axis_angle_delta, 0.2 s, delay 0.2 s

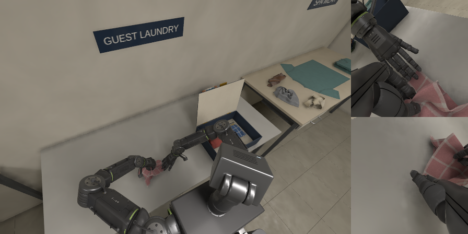R 429 -57 23, 0 -33 -94, -1 94 -33, 25, tips 47 87 63, 23 121 81, 4 129 85, -14 119 85, -33 103 71. L 447 108 64, 0 7 -100, 0 100 7, 0, tips 13 -30 104, 18 -44 106, 4 -41 106, -10 -39 103, -23 -39 92. Base. Camera 29 197 1116, 55 -32 -77, -46 -89 5

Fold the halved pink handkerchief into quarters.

right position: 0.0 -0.7 -0.2; rotation: -0.98 0.17 -0.07 0.9; gripper: 2.2; thumb: 0.0 0.0 0.0; index: 0.0 -0.1 0.1; middle: 0.0 -0.7 0.6; ring: 0.0 0.2 -0.3
left position: 0.0 -0.3 -0.5; rotation: -1.00 0.01 0.05 0.3; thumb: 0.1 -1.2 -0.4; index: -0.1 0.7 -0.3; middle: 0.0 0.3 -0.2; ring: 0.0 0.0 0.0; little: 0.0 0.0 0.0
base: 0.0 0.0 0.0
